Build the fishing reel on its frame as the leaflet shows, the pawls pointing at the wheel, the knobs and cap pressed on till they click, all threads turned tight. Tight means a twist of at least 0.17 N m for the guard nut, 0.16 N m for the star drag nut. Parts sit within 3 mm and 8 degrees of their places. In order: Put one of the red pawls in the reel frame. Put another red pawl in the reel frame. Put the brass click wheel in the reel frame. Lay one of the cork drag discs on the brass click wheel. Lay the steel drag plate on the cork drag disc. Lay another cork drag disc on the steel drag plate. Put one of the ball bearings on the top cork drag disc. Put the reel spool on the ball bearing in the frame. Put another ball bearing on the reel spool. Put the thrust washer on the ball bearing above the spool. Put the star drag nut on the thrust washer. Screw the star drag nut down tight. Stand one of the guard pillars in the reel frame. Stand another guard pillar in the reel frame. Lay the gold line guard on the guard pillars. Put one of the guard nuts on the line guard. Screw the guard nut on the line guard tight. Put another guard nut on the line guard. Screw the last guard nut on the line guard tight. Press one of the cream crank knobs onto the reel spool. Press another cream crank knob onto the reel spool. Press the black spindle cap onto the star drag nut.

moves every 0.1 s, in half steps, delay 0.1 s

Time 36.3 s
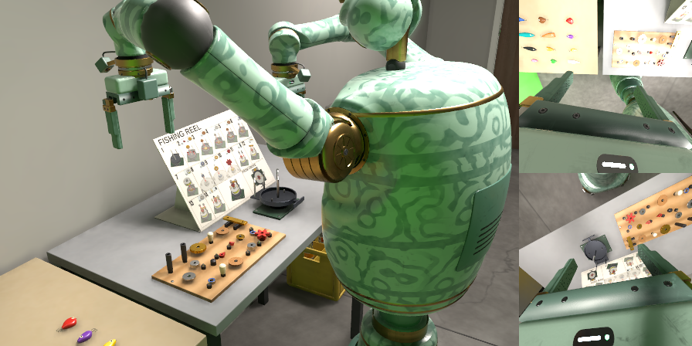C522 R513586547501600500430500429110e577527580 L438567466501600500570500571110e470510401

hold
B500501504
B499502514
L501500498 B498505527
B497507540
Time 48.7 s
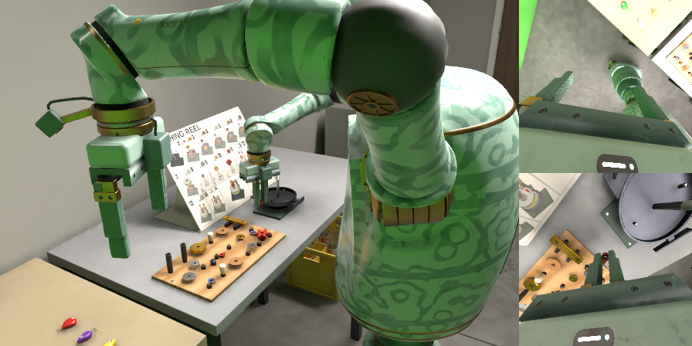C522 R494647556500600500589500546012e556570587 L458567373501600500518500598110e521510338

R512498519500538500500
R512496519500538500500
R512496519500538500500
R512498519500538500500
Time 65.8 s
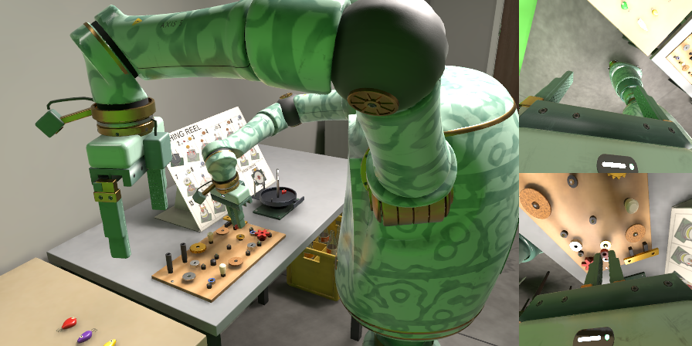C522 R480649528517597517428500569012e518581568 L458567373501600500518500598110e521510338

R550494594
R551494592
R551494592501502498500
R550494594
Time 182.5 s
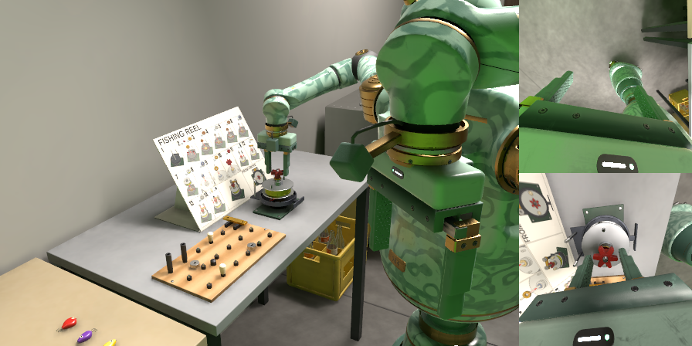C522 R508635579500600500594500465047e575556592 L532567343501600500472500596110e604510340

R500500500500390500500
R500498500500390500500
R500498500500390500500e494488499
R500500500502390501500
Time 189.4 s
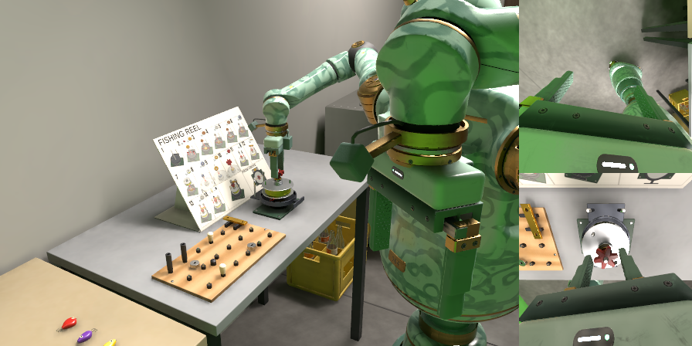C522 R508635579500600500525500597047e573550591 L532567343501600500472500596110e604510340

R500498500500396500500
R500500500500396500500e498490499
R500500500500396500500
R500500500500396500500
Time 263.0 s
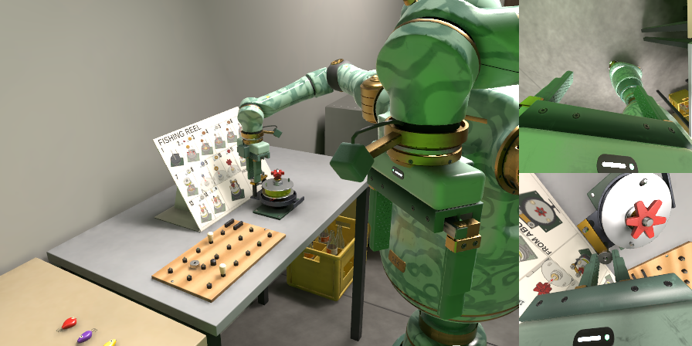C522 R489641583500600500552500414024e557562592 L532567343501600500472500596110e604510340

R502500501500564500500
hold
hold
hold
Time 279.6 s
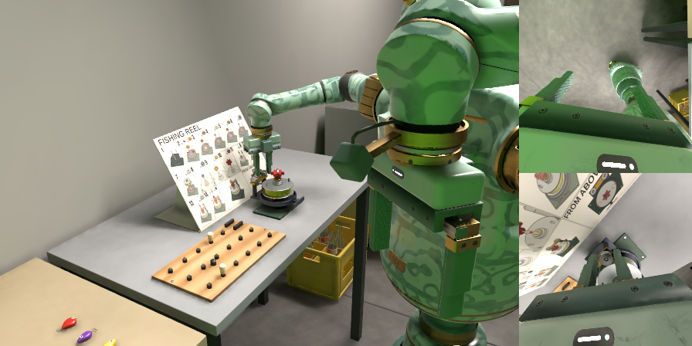C522 R496641594500600500587500549029e567571592 L532567343501600500472500596110e604509340

R500498500500400500500
R502498501500400500500
R502500501500398500500e500490500
R500500500500398500500
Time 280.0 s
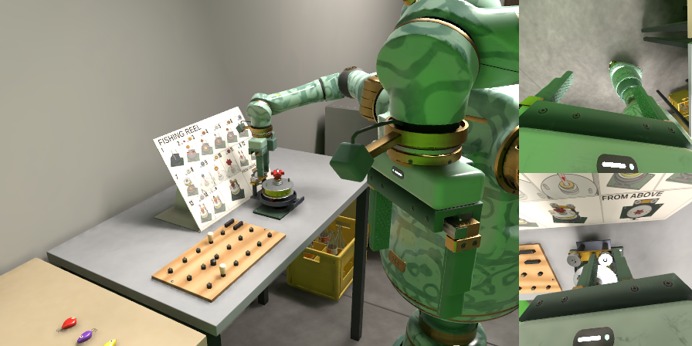C522 R496641594500600500532500595029e567568592 L532567343501600500472500596110e604509340

R500498500500400500500
R500498500500400500500e502492501
R501500498500400500500
R500500500500400500500
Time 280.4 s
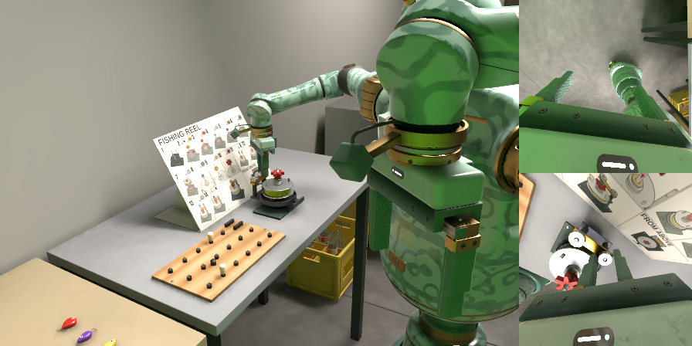C522 R496641594500600500460500592029e566566592 L532567343501600500472500596110e604509340

R500500500500406500500
R502498501500440500500
R502498501500484500482e504502500
R500500500500540500500
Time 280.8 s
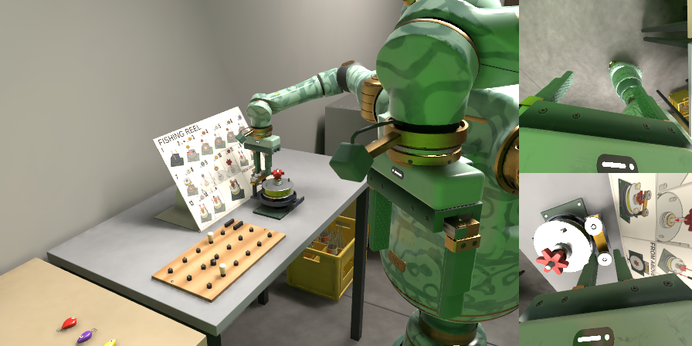C522 R496641594500600500419500558029e566564592 L532567343501600500472500596110e604509340

R499500502500582500500e504510500
R499500502500602500500
R499500502499606502500e506514501
R499500502499608502500
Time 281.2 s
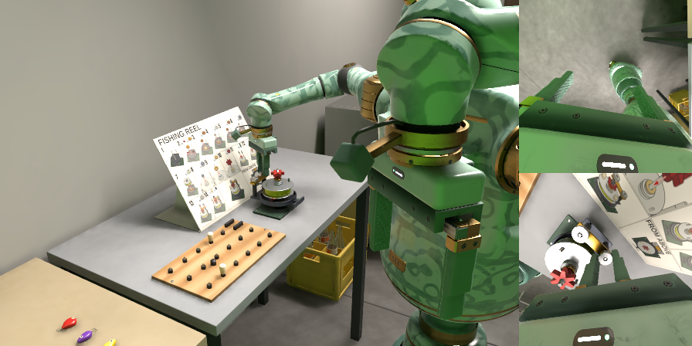C522 R497641594501600500464500593024e566565592 L532567343501600500472500596110e604509340

R499500502500608500500
R499500502500608500500e503514499 Le500500500
R497500501500608500500
R497500501500608500500
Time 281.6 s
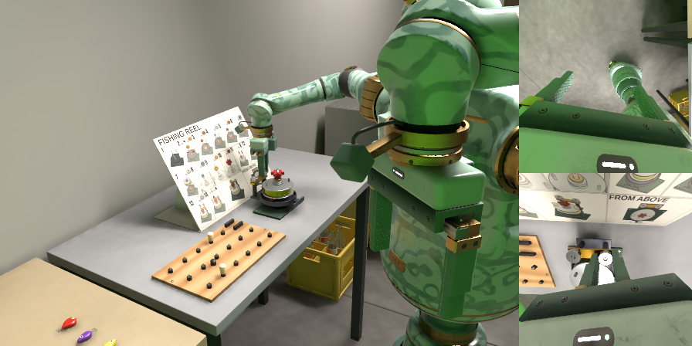C522 R497641594500600500540500592024e567568592 L532567343501600500472500596110e604509340

R499502502500606500500e504516498
R499502502500608500500
R499502502500606500500
R499502502500608500500e504516498
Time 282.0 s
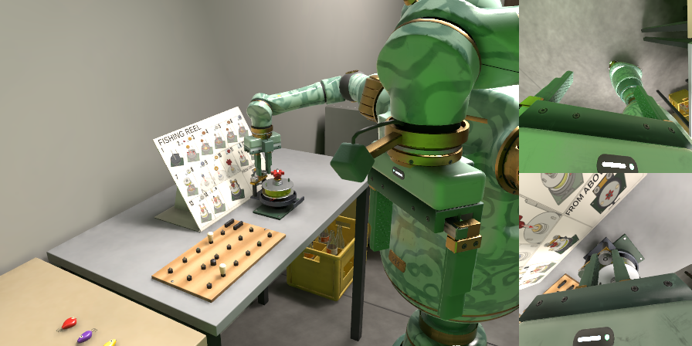C522 R497641594500600500593500537024e568571592 L532567343501600500472500596110e604509340

R499502502500608500500
R499502502500608500500
R499502502500606500500e502522497
R500502500500608500500
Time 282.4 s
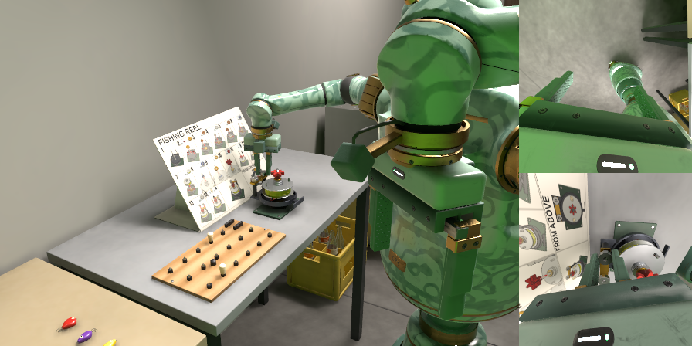C522 R497641594500600500592500462024e568573592 L532567343501600500472500596110e604509340

R500502500500606500500
R500502500499606502500e500524496
R500502500499608502500
R498502499499608502500
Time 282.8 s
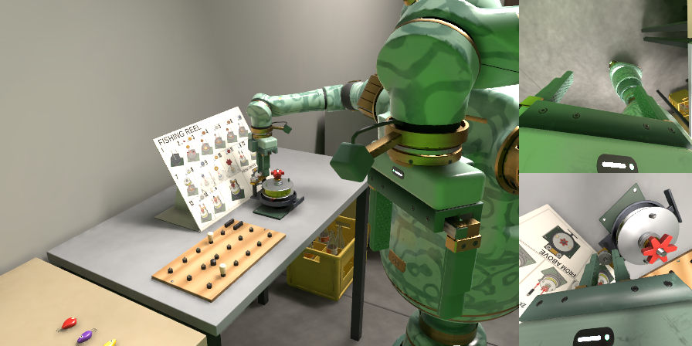C522 R496641594500600500539500408024e569578591 L532567343501600500472500596110e604509340

R498502499500600500500e499522494
R500502500500564500500
hold
R500502500499504502500
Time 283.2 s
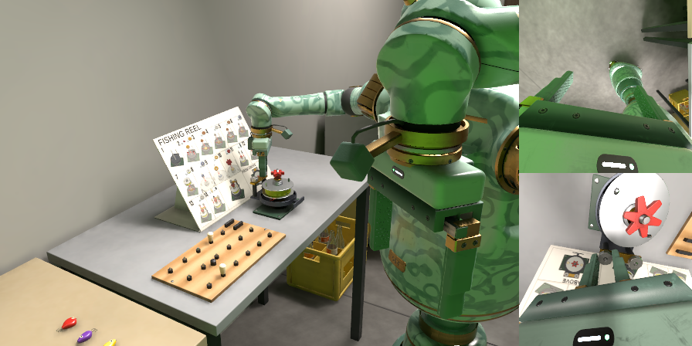C522 R496641594500600501484501401024e569582590 L532566343501600500472500596110e604509340

hold
R498502499500494500510
R498502499500458500506
R500502500500420500500e500482504
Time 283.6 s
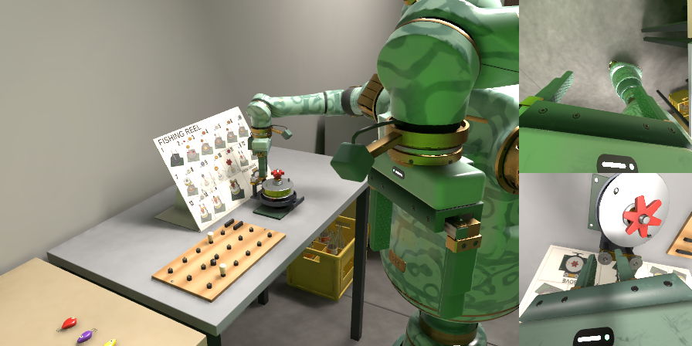C522 R496641594500600501488501401034e569582590 L532567343501600500472500596110e604509340

R502500501500402500500
R502498501500398500500e495482504
R500498500500396500500
R500500500500396500500
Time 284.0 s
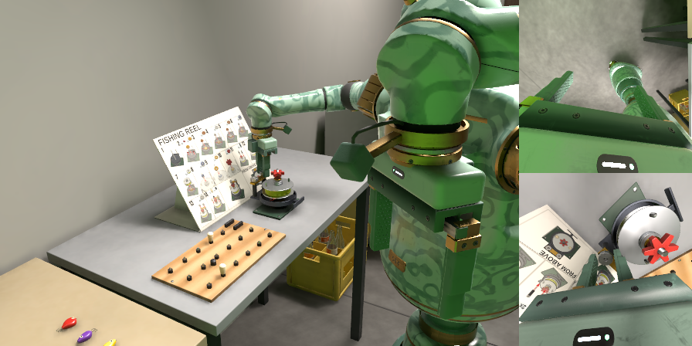C522 R496641594500600500556500417030e568578591 L532567343501600500472500596110e604509340

R500500500500398500500e496486502
R500498500500398500500
R500498500500396500500
R502500501502396501500e496486502
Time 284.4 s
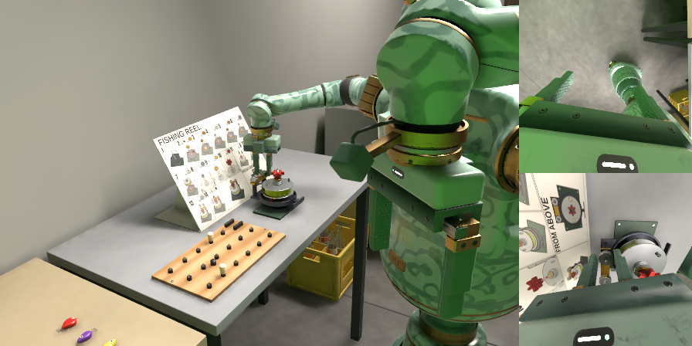C522 R496641594500600500597500478030e568574592 L532567343501600500472500596110e604509340

R500500500502396501500
R500498500500396500500
R500498500500398500500e497490501
R502500501500398500500
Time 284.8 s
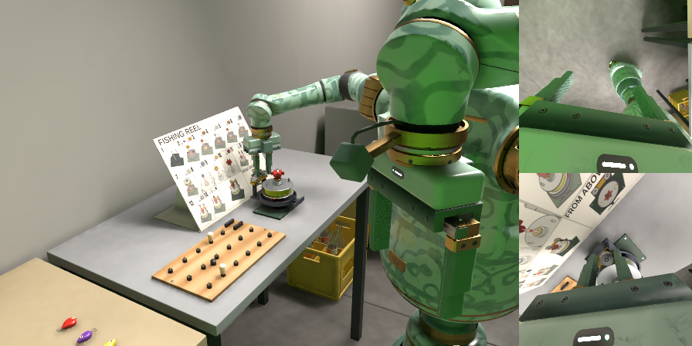C522 R496641594500600500586500551030e567570592 L532567343501600500472500596110e604509340

R502500501500396500500
R502498501500396500500e497490501
R501498498500398500500
R500498500502398501500
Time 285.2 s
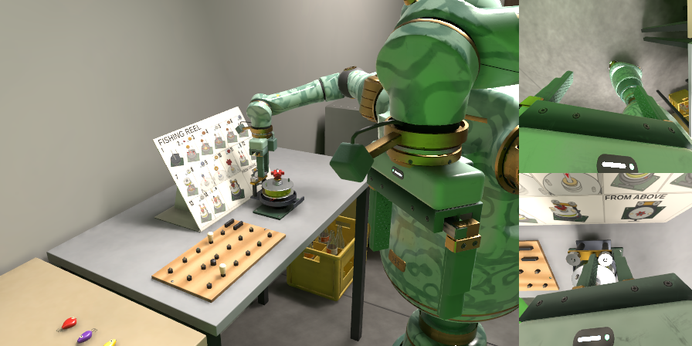C522 R496641594500600500528500596030e567568592 L532567343501600500472500596110e604509340

R500500500502396501500e497492501
R500500500500396500500
R500500500500396500500
R500498500500404500500e497492501
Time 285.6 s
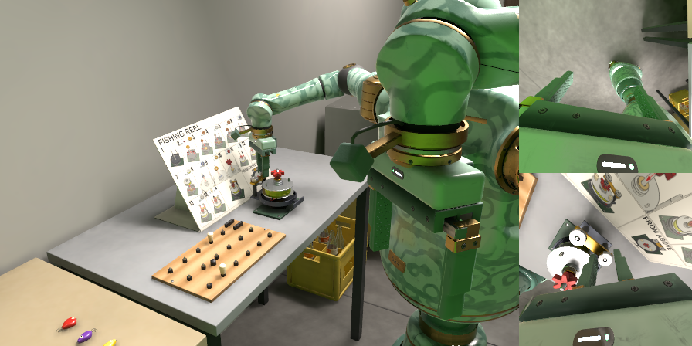C522 R496641594500600500454500589030e566566592 L532567343501600500472500596110e604510340

R502498501500440500500
R502498501500484500481
R502500501500538500500
R497500501500580500500e502512501
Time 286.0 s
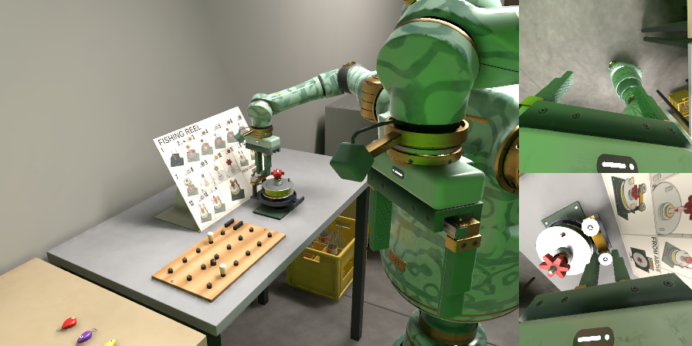C522 R497641594500600500429500570024e566565592 L532567343501600500472500596110e604509340

R497500501500602500500
R499500502500606500500
R499500502500606500500
R499500502500606500500e503514499 Le500500500
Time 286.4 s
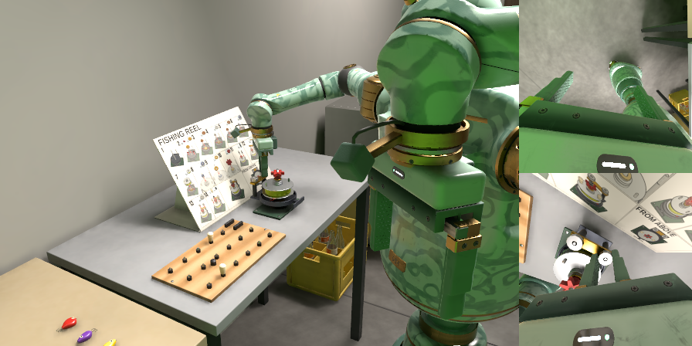C522 R497641594500600500492500600024e566566592 L532567343501600500472500596110e604509340

R497500501500606500500
R497500501499606502500
R497500501499604502500e504516498
R499502502500606500500
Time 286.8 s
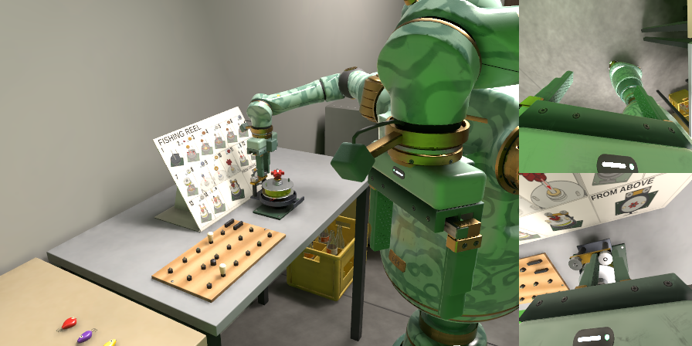C522 R497641594500600500563500578024e567568592 L533567343501600500472500596110e604509340

R499502502500606500500
R499502502500606500500e504518498
R499502502500606500500
R499502502500604500500
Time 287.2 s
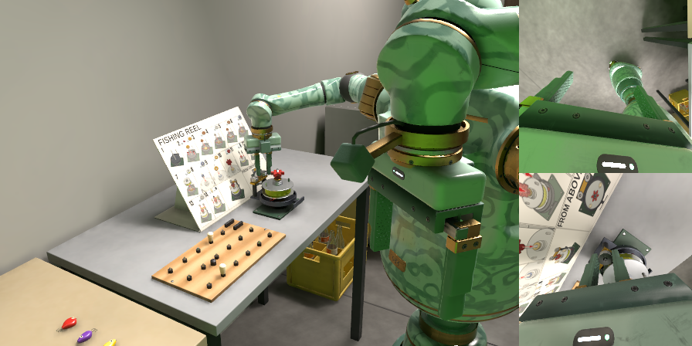C522 R497641594500600500599500513024e568572592 L532567343501600500472500596110e604509340

R499502502500604500500e504516498
R499502502500606500500
R499502502500606500500
R500502500500606500500e505522496
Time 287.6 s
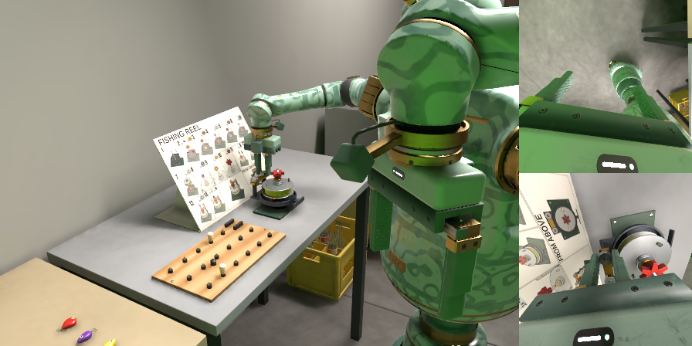C522 R496641594500600500581500441024e568575592 L532567343501600500472500596110e604509340

R500502500500606500500
R500502500500606500500
R500502500499606502500e501528494
R500502500499598502500
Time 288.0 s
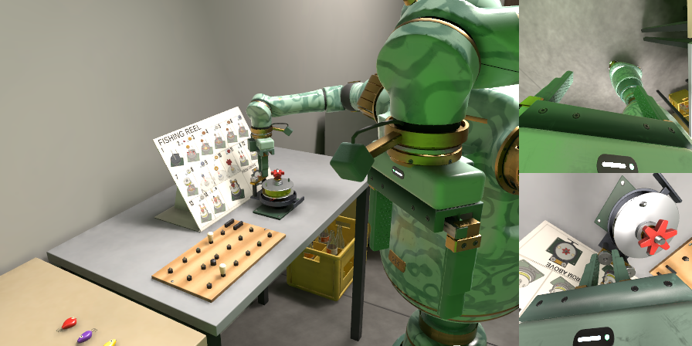C522 R496641594500600500518500402024e568578591 L532567343501600500472500596110e604509340

R500502500500564500500
hold
hold
hold
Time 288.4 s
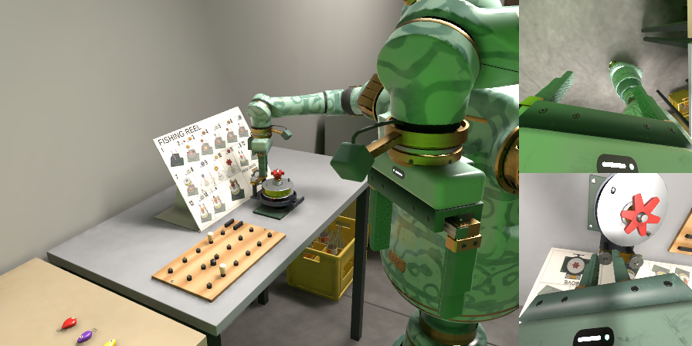C522 R496641594500600500480500402024e569582590 L532567343501600500472500596110e604509340

R500502500500458500510
R500502500500416500506e498486503
R500502500500398500500
R500500500500396500500
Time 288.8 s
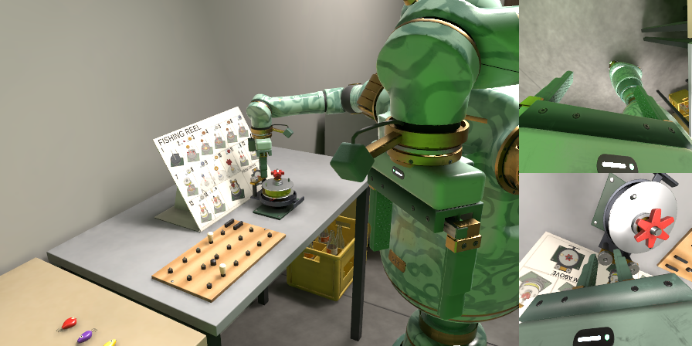C522 R496641594500600500518500402030e569580590 L532567343501600500472500596110e604509340

R500498500500396500500e495480504
R500498500500396500500
R500498500500396500500
R500500500502398501500e496486502
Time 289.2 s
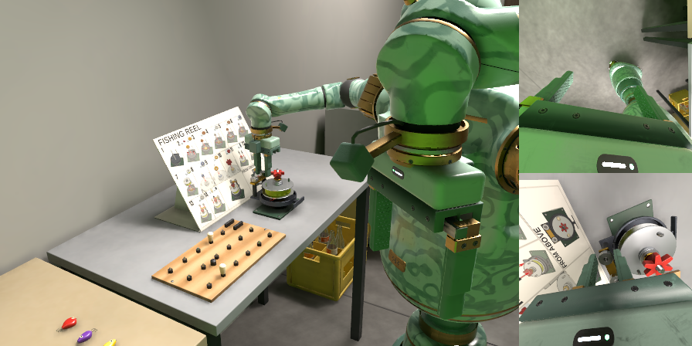C522 R496641594500600500581500442030e568576591 L532567343501600500472500596110e604509340

R500500500502398501500
R502500501500396500500
R502498501500396500500e499488502
R500498500500398500500
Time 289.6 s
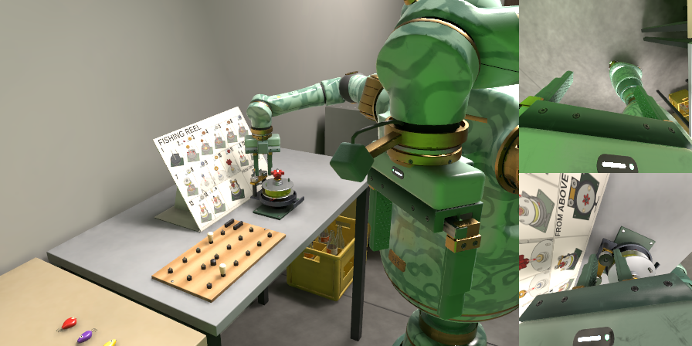C522 R496641594500600500599500513030e567572592 L532567343501600500472500596110e604509340

R500500500500398500500
R500500500500396500500e497488501
R500498500500396500500
R502498501500396500500
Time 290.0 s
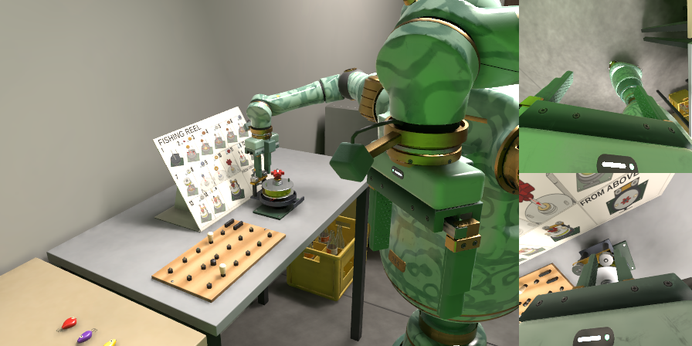C522 R496641594500600500563500578030e567569592 L532566343501600500472500596110e604509340

R502500501500396500500e500492500
R500500500500396500500
R500498500500398500500
R500498500500396500500e502492501
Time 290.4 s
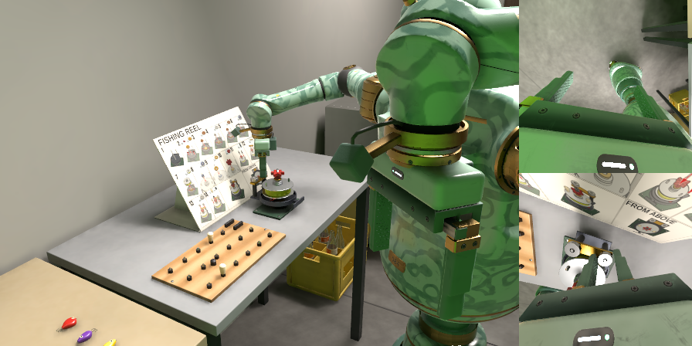C522 R496641594500600500493500600030e566567592 L532567343501600500472500596110e604510340

R501500498500396500500
R500500500500404500500
R500498500500440500500
R500498500500484500481
